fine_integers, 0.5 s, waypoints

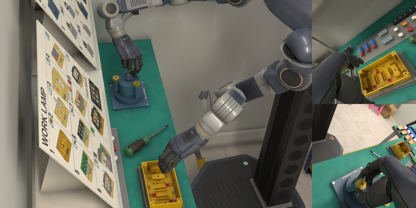R 452 -256 882, 0 1 -100, -44 90 1, 17, tips 17 31 124, 25 66 127, 6 61 126, -10 41 60, -21 40 55. L 425 248 939, 0 0 -100, -100 0 0, 96, tips 15 12 123, 21 -106 124, 4 -106 125, -13 -107 122, -28 -104 102. Base. Camera 794 1168 2146, -21 -68 -70, -96 27 3
45164,-25554,88187,-7054,30599,108,1727,1741,3112,12405,2460,6626,12657,580,6054,12621,-989,4115,6017,-2129,4012,5454,42505,24808,93899,22201,-22200,35,9600,1506,1202,12308,2110,-10567,12423,401,-10621,12530,-1253,-10688,12155,-2814,-10438,10222,0,0,0

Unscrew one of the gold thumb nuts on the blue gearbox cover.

45205,-25978,87963,1184,31424,37,2464,1778,2695,12407,2426,7116,12695,569,6484,12637,-981,4109,5874,-2135,3989,5312,42548,24723,93911,22200,-22200,4,9600,1506,1202,12308,2110,-10567,12423,401,-10621,12530,-1253,-10688,12155,-2814,-10438,10222,-1,-4,-2
